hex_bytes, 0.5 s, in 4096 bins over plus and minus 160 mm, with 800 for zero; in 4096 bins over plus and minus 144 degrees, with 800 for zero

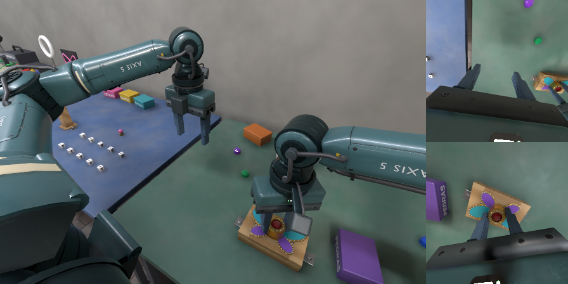R 128 375 241, 0 100 1, -100 0 -7, 36. L -52 285 437, 1 100 0, 83 -1 -56, 70. Base. Camera 426, 0 58 82, 100 0 0

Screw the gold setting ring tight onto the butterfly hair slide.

8007F38027FF802B48FF58008008008008008005DD800800800
